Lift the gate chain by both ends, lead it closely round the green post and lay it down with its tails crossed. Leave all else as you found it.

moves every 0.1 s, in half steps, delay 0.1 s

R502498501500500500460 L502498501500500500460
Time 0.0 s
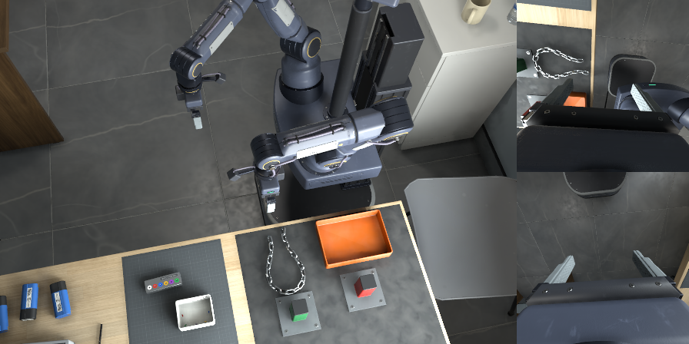C564 R458842472500600500521500402110e502776536 L512836403500600500479500598110e587773425

R507502500498504499460 L503502499500496500460
R516506493498510496460 L502508497500488500460
R527508486495518493500 L502518492500478500500
R537512480490526490460 L504526489500470500460
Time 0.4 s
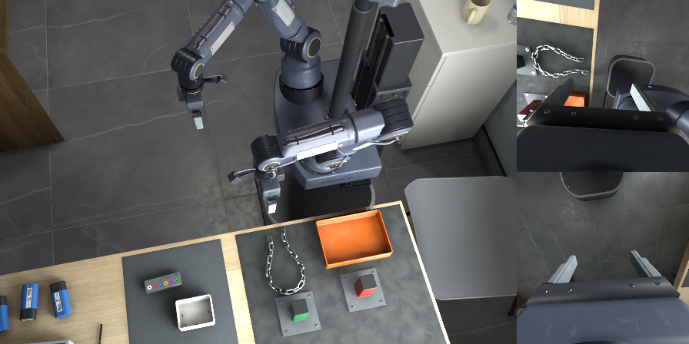C564 R460843471502600499516498401094e502776536 L512837402500600500473500596100e587773425

R545516475488532488460 L506530485500464500460
R545516475489532487466 L506530485499462502460
R545516475489532487500 L505532484499462502473
R545516475489534487500 L505530484500460500500
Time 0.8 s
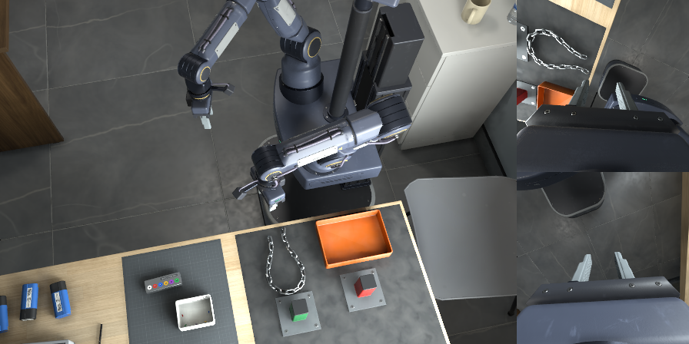C564 R469846465510599490493491401038e504775536 L513844399500600500449500586043e585772426

R545516475489534487500 L505528484500460500500
R543516474487534486500 L505528484500460500500
R542516476487534486500 L504530486500462500500
R544514477489532487500 L505530487499462502500
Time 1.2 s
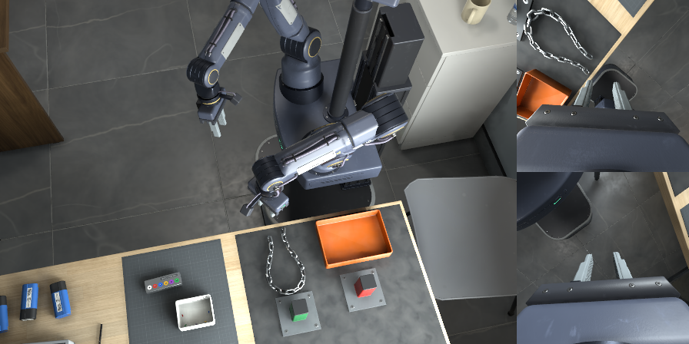C564 R478850459515596479467485407038e506774538 L513850395500600501426500567037e583772426

R544514477489532487500 L506528485497462501500
R544516477489534487500 L505528484498460499500
R542516476489534487500 L504528486500460500500
R542514476489532487500 L504528486500462500500
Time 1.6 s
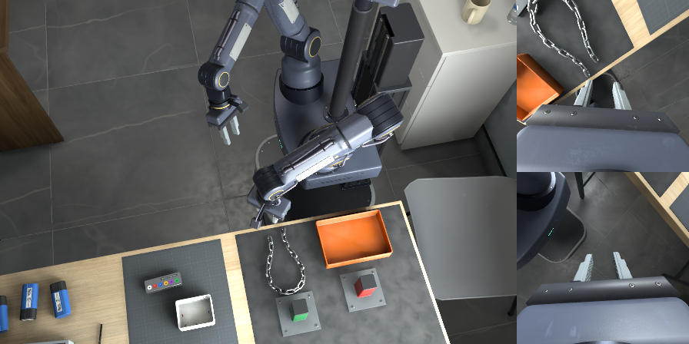C564 R487854454518593467444483419038e508772539 L514857391500600500410500544037e579771425

R542514476488532488500 L506528485499462502500
R542516476488532488500 L505530484499462502500
R545518475489534487500 L505530484500460500500
R545516475489534487500 L504530486500462500500
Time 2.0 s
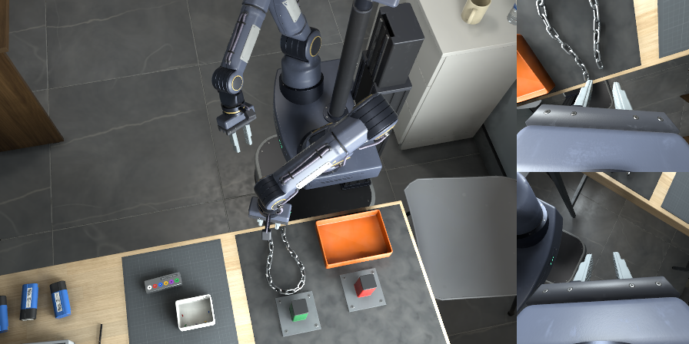C564 R495857448517588456425483437038e511771539 L515864388500600500401500516037e576770424

R546516473487534486500 L505530484500462500500
R546516473489532487500 L505530484499462502500
R541514477490528490500 L504526486499466502500
R530510485492520493500 L505520491500476500500
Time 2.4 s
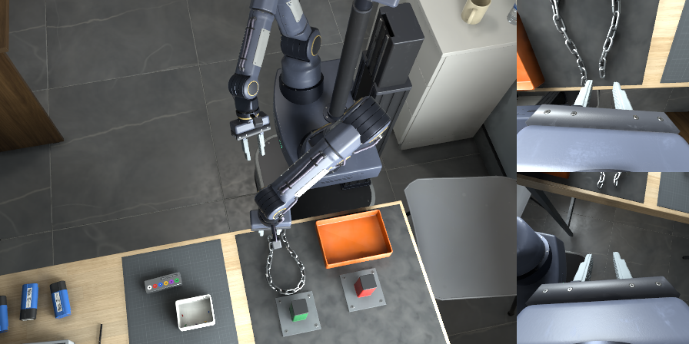C564 R505861442514583446410487458038e514770538 L515870384500600500401500488037e571771422

R517504494496512495500 L503510495498486499500
R508502498
hold
hold
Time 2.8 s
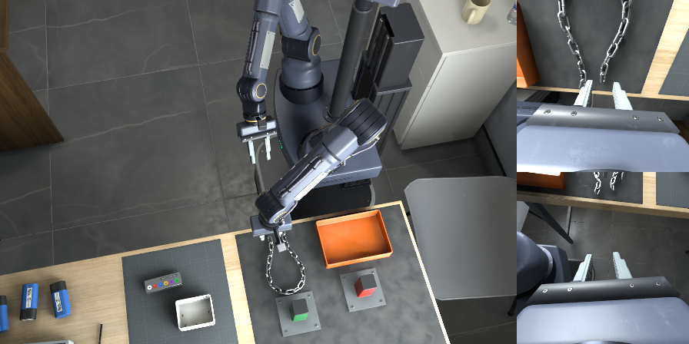C564 R508863440512581443407489466038e516770537 L516873383500600500402500479037e569771421

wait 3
R502498504 L502496504
hold
R502498504
hold
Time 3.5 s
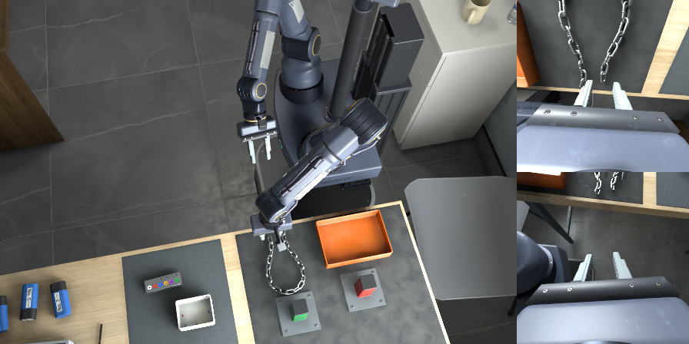C564 R508862441512581443407489465038e516770537 L516872383500600500402500479037e569771421

hold
R501498503 L501508503
L501518503
L502534501
L502544501502500501500
L502538501
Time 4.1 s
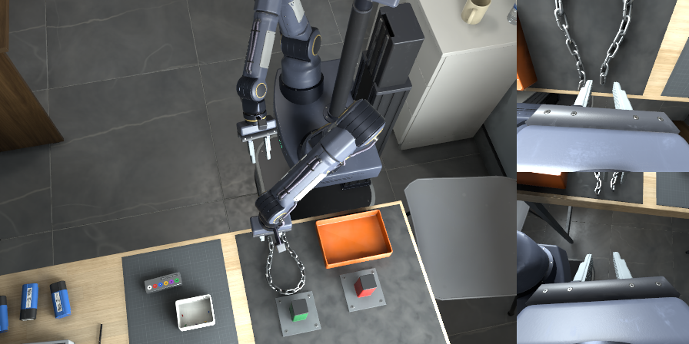C564 R508862441512581443407489465038e516770537 L516876383500600500402500479037e567771420

L501524503
L501510503
hold
L502498501
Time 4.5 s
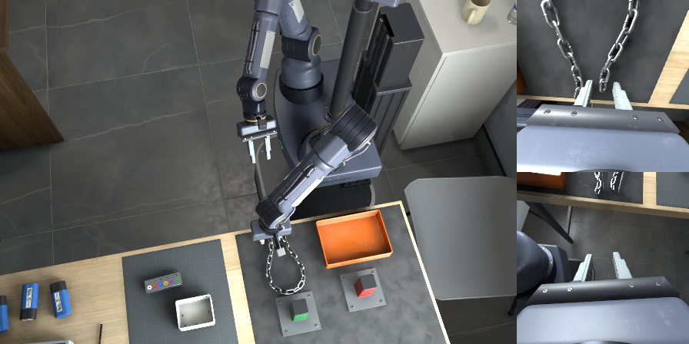C564 R508862441512581443407489465038e516770537 L516883383500600501402500479037e563772417

L501498503500500500462
hold
hold
L502498501
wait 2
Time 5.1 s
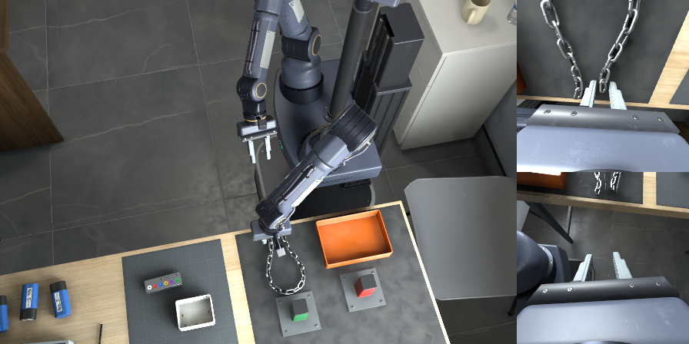C564 R508862441512581443407489465038e516770537 L516883383500600501402500479017e563772417

hold
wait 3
R507500488498502499500 L503480495498502499500
R513504470497506498500 L507458483498506499500
R521508448496512495500 L514430469499510502500
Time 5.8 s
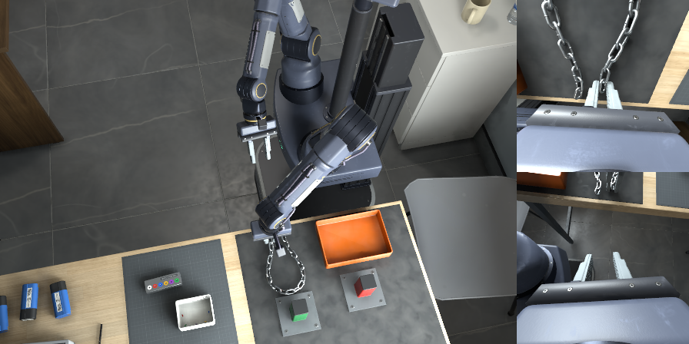C564 R508862440512581442407489466038e516770536 L516882383500600500402500480014e564772418

R528512428494514494500 L520412454499512502500
R534514413494518494500 L526404443500514500500
R536516406492520493500 L527408437499516497500
R537514404492520493500 L528416433498518499500
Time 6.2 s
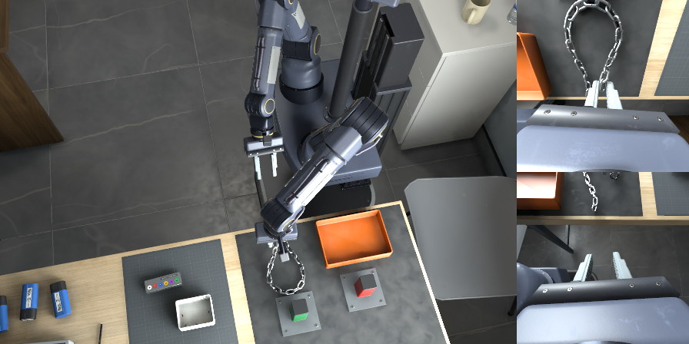C564 R513865425509578439403492476038e519772523 L519865373499600500401499488014e570770422

R537516401492520493500 L529420427500518500500
R539516400492520493500 L534428422500516500500
R537514404492520493500 L534436422498516499500
R529510422492516493500 L527450437498514499500
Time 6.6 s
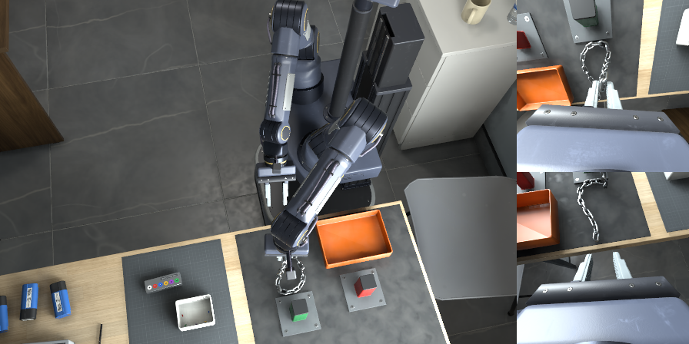C564 R521869404504575434401497491038e528778505 L526848357499600500400499501014e568771421

R521506448494510494500 L519468455498510499500
R510502476497506498500 L509484480
hold
R502498501
